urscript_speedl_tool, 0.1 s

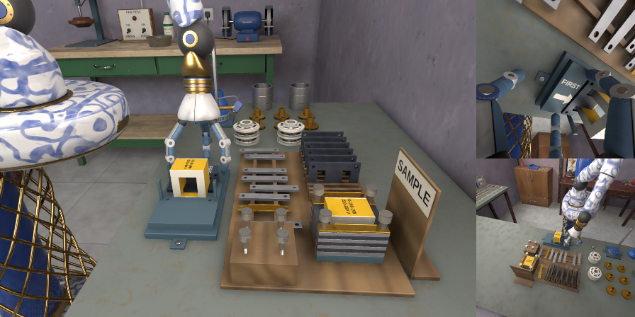R -93 324 605, -2 97 -22, -8 -22 -97, 107, tips 0 -62 147, 53 31 147, -53 30 147. Base. Camera 355, -2 47 88, 100 3 0

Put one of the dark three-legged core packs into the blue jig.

speedl(in_tool([-0.001, 0.011, 0.003, 0.00, 0.00, 0.00]), a=5)
rq_move(75)
set_thumb([0.000, 0.010, -0.006])
set_index([0.010, 0.004, -0.007])
set_middle([-0.011, 0.009, -0.007])
set_base([0.000, 0.000, 0.00])
